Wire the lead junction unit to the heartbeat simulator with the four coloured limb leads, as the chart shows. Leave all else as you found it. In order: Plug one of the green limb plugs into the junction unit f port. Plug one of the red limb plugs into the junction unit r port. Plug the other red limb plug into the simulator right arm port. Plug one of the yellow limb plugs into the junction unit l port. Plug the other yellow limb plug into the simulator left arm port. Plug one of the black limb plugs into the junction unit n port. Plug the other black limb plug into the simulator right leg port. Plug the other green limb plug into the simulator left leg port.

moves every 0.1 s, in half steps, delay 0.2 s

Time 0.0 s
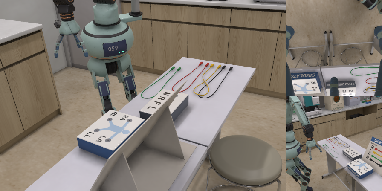C529 R410614570500600501591500541142t500418647i571541647m429541647e432489626

hold
B502499504
B506496513
B511492527
B517489540
B521486550
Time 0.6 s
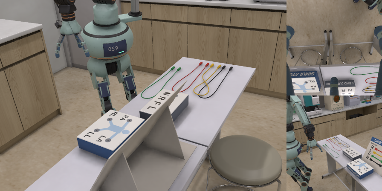C529 R414614567500600500589500545142t500418647i571541647m429541647e433489623

B526483560
B529482567
B531481573
B532480574
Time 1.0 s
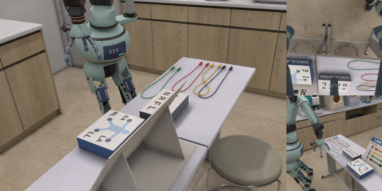C529 R428614553500600500582500558142t500418647i571541647m429541647e437489613

B532480574
B530481571
B528483565
B525484557
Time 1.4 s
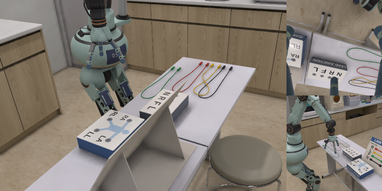C529 R453614536500600501567500574142t500418647i571541647m429541647e449489597

B520487547
B514490535
B509494523
hold
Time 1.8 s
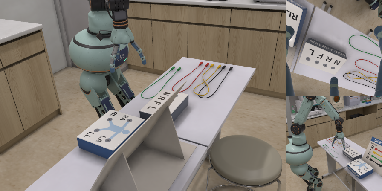C529 R474614527499600501554500584142t500418647i571541647m429541647e460489587

hold
hold
hold
hold
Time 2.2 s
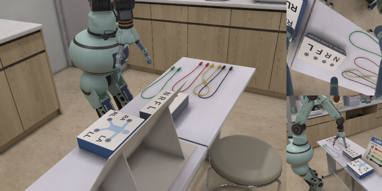C529 R477614527499600500551500586142t500418647i571541647m429541647e463489585

hold
hold
hold
hold
hold
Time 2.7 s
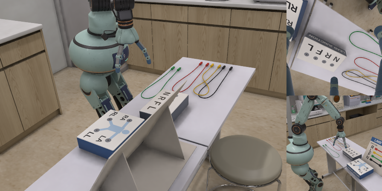C529 R477614527500600500551500586142t500418647i571541647m429541647e463489585

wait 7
R521502526505510502500
R544504553513522505500
R559506566516528506500
R562508573518532505500
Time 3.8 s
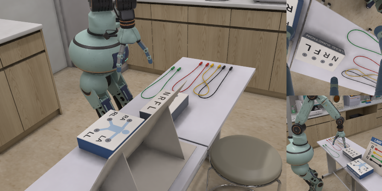C529 R480614531499600503556498583142t500418647i571541647m429541647e464488585

R560508574520532506500
R562506573520532506500
R565506574518532505500
R563508575520532504500
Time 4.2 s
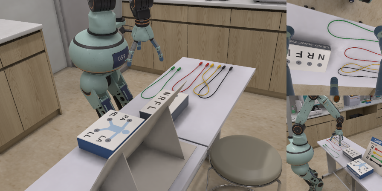C529 R493616547495598517574492566142t500418647i571541647m429541647e470489588

R561508575520532506500
R563508575520532506500
R563506575520532504500
R563508575520534504500
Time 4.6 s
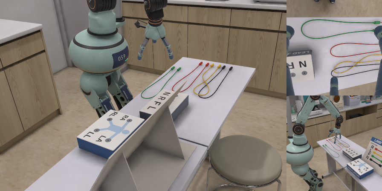C529 R507617564496595531589489545142t500418647i571541647m429541647e476491590

R563508575520534504500
R563506575520532504500
R563506575520532504500
R562508573520532504500
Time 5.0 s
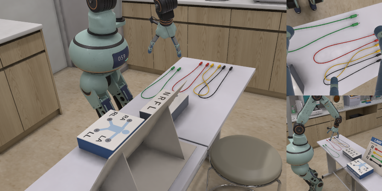C529 R521619581501590544597489520142t500418647i571541647m429541647e483493591

R562508573520534504500
R560508574520534504500
R561508575520532504500
R561508575520532504500
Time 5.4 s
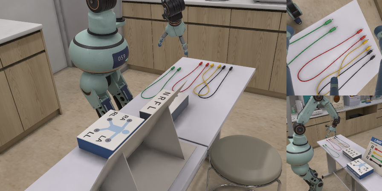C529 R534620598509583555600493494142t500418647i571541647m429541647e489496594

R563508575520534504500
R560506574520532504500
R554506565517530503500
R546506552512524503500
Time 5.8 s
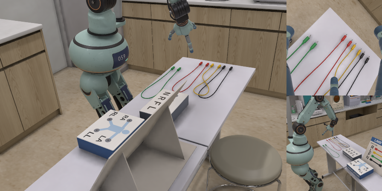C529 R548622615519576562595501470142t500418647i571541647m429541647e496499597

R528504531509514500500
R509500509504506498500
hold
hold
